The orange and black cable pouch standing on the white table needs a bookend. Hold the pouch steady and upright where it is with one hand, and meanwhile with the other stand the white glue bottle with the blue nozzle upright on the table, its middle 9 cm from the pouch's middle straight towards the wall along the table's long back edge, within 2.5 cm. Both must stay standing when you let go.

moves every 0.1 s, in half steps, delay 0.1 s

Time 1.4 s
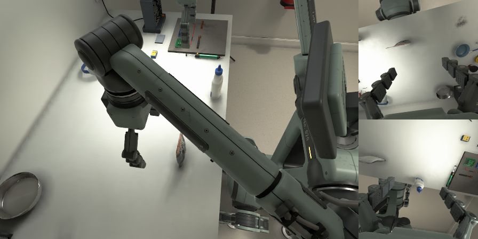C557 R504597391500600500518500598116e581564414 L479598302500600500483500402116e541561249

hold
R504502500501498502500 L500502500502498499500
R514508503500496504500e517510523 L502504499503496497500e492506492
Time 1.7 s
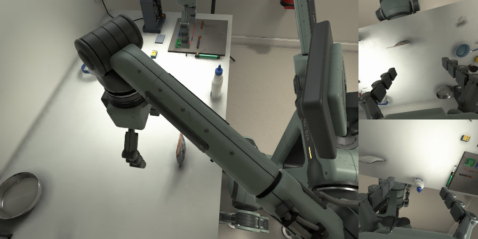C557 R504597392500600500518500598116e581564414 L479598302500600500483500401116e541561249

R535518504499492512500e537530556 L504512498503490492500e484514483
R558530507499488518500e556556589 L505520496508482488500e477522473
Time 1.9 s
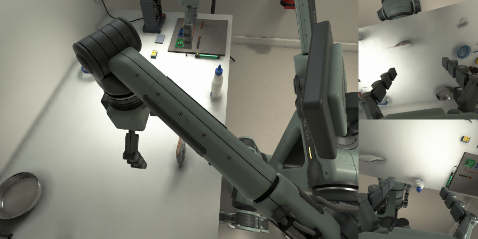C557 R506599392497600500516500599116e583565416 L479599302502600501485502401116e540562248

R576540510500484524500e565584605 L508526494511476484500e473530464
R588544512499480529500e569608607 L510530493514472481500
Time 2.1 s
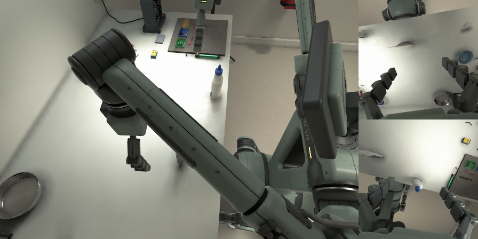C557 R513603393489599500510501599116e589571426 L479602301507600505493506400116e538564245

R593548512500478530500e567624597 L511532495513472479500
R595548513499478529500e561632580 L511532495513472479500
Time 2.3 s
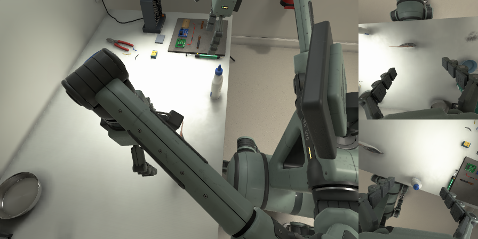C557 R523608394477597499502502600116e597583438 L481605300513598511505511401116e535567241

R584552511499480527500e557630560 L508532494515470480500
R565554509499480527500e557618541 L508532492515470480500
